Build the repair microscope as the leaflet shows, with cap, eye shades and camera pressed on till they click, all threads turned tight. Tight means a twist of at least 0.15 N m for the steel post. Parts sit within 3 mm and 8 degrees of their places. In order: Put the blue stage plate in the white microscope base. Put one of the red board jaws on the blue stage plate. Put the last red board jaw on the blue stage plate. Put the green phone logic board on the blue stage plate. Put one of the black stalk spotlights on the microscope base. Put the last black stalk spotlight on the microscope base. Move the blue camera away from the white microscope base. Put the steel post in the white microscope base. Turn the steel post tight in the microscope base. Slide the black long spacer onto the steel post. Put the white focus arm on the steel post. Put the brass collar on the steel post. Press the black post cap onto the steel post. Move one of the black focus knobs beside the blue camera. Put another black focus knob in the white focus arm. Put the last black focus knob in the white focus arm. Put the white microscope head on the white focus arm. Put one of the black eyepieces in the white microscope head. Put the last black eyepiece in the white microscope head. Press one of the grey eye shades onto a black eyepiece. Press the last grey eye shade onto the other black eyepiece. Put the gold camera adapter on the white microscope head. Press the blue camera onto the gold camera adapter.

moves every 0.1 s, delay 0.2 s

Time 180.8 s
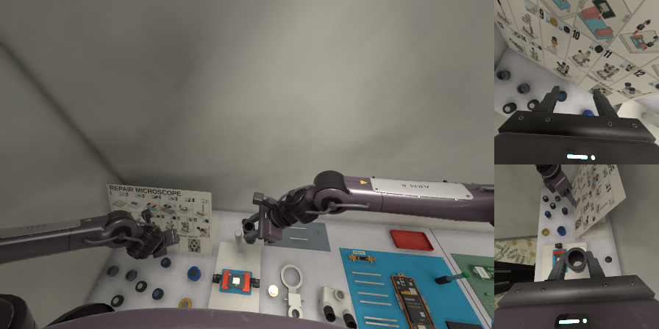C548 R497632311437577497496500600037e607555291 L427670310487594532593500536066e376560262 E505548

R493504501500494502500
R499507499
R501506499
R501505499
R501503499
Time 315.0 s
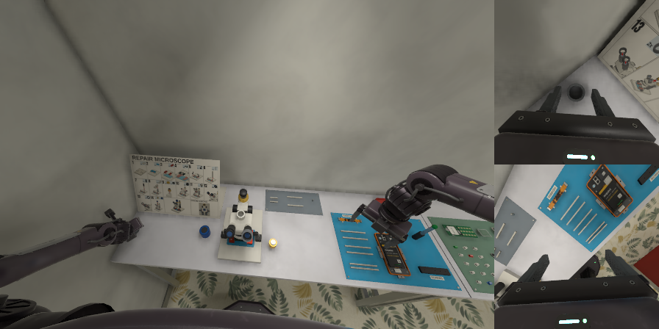C548 R607653317502600501567500426109e631551255 L368702334465585540575500566058e382583258 E505548

hold
hold
L500499499500500500460
L500499499500500500460
L501499500500500500460
hold
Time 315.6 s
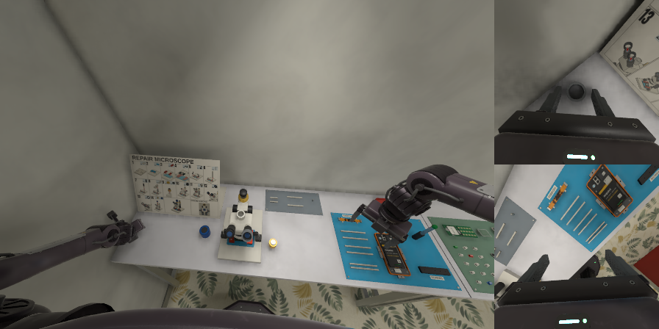C548 R607653317502600501567500426109e631551255 L368704334465585540575500566058e383584259 E505548

hold
L500499499500500500460
L500499499500500500490
L500499499500500500490
L500498499500500500490
L500493499
L502486498501500500500
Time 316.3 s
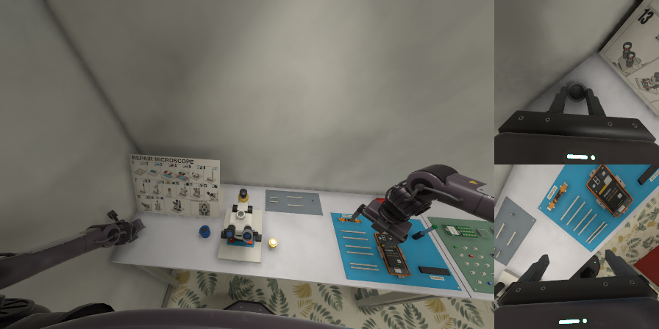C548 R607653317502600501567499426109e631551255 L368704334465585540575500566037e383584259 E505548

L512482496504499500500
L525480494508499500500
L538477492512499501500
L547475489515499500500
L552474488516499500500
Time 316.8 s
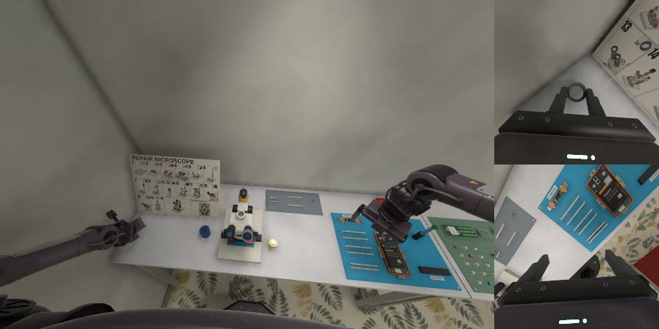C548 R607653317502600501567499426109e631551255 L376695333464581546574495567037e379577255 E505548

L554473488516500500500
L554472487515500499500
L552472487514500499500
L552472486514500499500
L550472486513499500500
